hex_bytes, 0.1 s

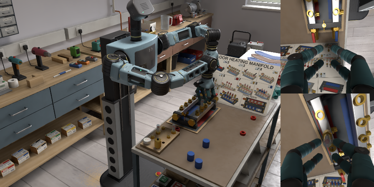R 346 750 1370, 0 100 0, -56 0 83, 23, tips 19 -19 131, 19 19 131, -19 18 131, -19 -18 131. L 405 658 1557, 0 100 0, -75 0 66, 15, tips 19 15 131, 19 -16 131, -19 -15 131, -19 16 131. Base. Camera 889, -1 46 89, 100 2 0

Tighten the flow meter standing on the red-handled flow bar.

8038327FE7F7807550CC2800800800800800800800800800800800800800800800800800800DE8800800800800800800800800800800800800800800800
